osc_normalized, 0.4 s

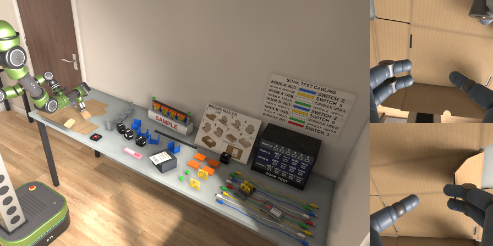R 571 -29 54, 0 14 -99, -2 -99 -14, 35, tips 0 -26 131, 12 24 132, -12 29 132. L 487 55 90, 1 1 -100, 9 -100 0, 50, tips 0 33 133, 12 -34 135, -12 -32 133. Base. Camera -584 -1607 1143, 74 41 -54, 52 -85 7

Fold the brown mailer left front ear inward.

[-0.416, -0.138, 0.000, -0.193, 0.002, -0.758, -0.14, 0.000, -0.060, 0.075, 0.000, 0.063, 0.073, 0.000, 0.023, 0.077, -0.505, 0.293, 0.051, -0.110, -0.104, 0.835, 0.35, 0.000, -0.008, -0.043, 0.000, 0.026, -0.054, 0.000, 0.031, -0.054, 0.000, 0.000, 0.000]
